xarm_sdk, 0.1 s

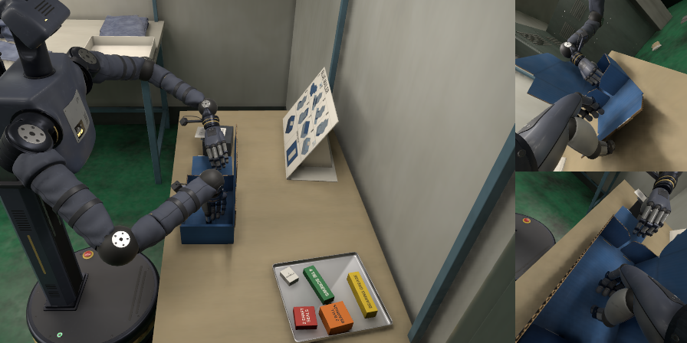R 496 -106 798, 1 -22 -98, -1 97 -22, 23, tips 15 25 124, 21 62 123, 4 64 123, -12 68 121, -27 71 109. L 510 165 816, 26 -34 -90, -1 94 -35, 53, tips 15 -13 125, 21 -81 125, 4 -82 126, -12 -82 122, -28 -84 109. Base. Camera 574 -1066 1780, 6 78 -63, 100 -4 4
right.set_servo_cartesian([496.2, -105.9, 797.8, -167.2, 0.2, -179.5])
right.set_gripper_position(199)
right.move_thumb(15.2, 25.4, 124.1)
right.move_index(21.2, 61.7, 122.9)
right.move_middle(4.1, 64.2, 123.2)
right.move_ring(-12.3, 68.3, 121.2)
right.move_little(-27.4, 70.8, 109.2)
left.set_servo_cartesian([509.8, 165.5, 816.3, -158.8, 14.2, -174.2])
left.set_gripper_position(472)
left.move_thumb(15.5, -12.9, 124.9)
left.move_index(21.3, -80.9, 125.5)
left.move_middle(4.1, -81.6, 125.6)
left.move_ring(-12.4, -81.6, 122.0)
left.move_little(-27.5, -83.7, 109.1)
base.move(0.0, 0.0, 0.0)

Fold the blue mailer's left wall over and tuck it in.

right.set_servo_cartesian([497.0, -112.3, 784.2, -166.0, -0.1, -179.6])
right.set_gripper_position(296)
right.move_thumb(15.3, 25.3, 124.1)
right.move_index(20.2, 75.7, 126.9)
right.move_middle(4.1, 72.2, 127.2)
right.move_ring(-12.2, 68.0, 121.1)
right.move_little(-27.4, 71.0, 109.2)
left.set_servo_cartesian([511.6, 146.1, 842.8, -153.1, 13.5, -172.9])
left.set_gripper_position(476)
left.move_thumb(15.6, -12.8, 124.9)
left.move_index(21.3, -81.1, 125.5)
left.move_middle(4.0, -81.5, 125.5)
left.move_ring(-12.4, -81.4, 122.0)
left.move_little(-27.5, -83.5, 109.1)
base.move(0.1, 0.0, 0.0)
